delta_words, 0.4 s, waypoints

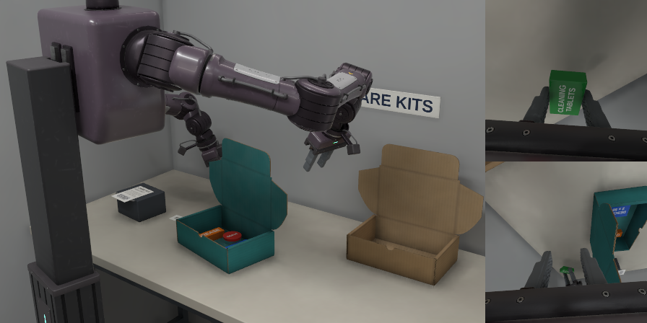R 176 567 1574, -30 86 41, -81 0 -59, 40. L -90 754 1969, 34 94 0, 1 0 100, 44. Base. Camera 832, -1 33 94, 100 3 0

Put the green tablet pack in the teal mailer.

R left 2 up 1 near 1 tipaway 0 L left 1 up 1 near 1 close 2 B500500500
